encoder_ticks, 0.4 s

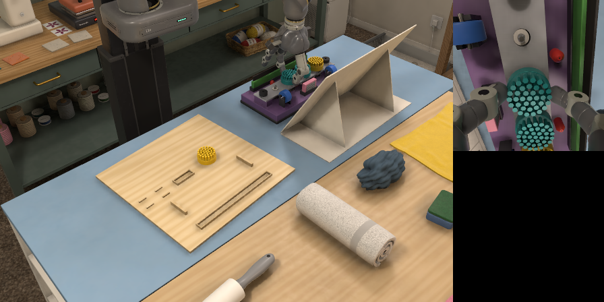R joints -80 60 -64 106 -95 -75 13, 480 304 951, -7 1 -100, -100 6 7, 47, tips 0 -37 176, 30 101 174, 0 34 178, -30 98 175. Torso joints 848. Base. Camera 1562 -632 1808, -65 41 -64, 56 83 -4
1133,2728,1325,3254,964,1196,2201,47,0,-37,176,30,101,174,0,34,178,-30,98,175,848,0,0,2048

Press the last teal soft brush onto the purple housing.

1134,2732,1328,3255,968,1201,2197,32,0,-17,170,30,100,174,0,4,168,-30,98,175,848,0,0,2048
